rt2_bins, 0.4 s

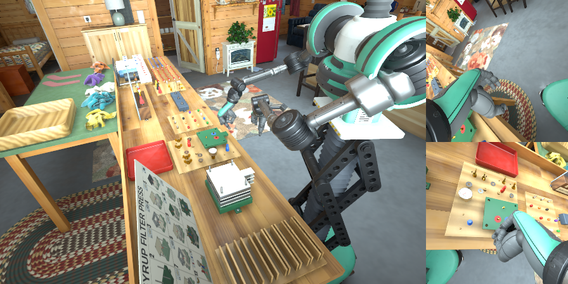R 411 -264 91, -28 12 -95, 96 -1 -29, 0, tips 21 44 80, 17 47 124, 6 43 74, -10 40 66, -22 39 60. L 253 -236 83, 5 8 -100, 19 98 9, 44, tips 15 -17 124, 24 -76 125, 6 -77 125, -10 -40 66, -22 -39 59. Base. Camera 418 741 719, 7 -81 -58, -100 -4 -5

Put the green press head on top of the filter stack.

0 120 109 125 110 124 121 255 128 128 128 128 128 128 128 128 128 128 128 128 128 128 128 125 101 121 115 136 146 138 128 128 128 128 128 128 128 128 128 128 128 128 128 128 128 128 128 128
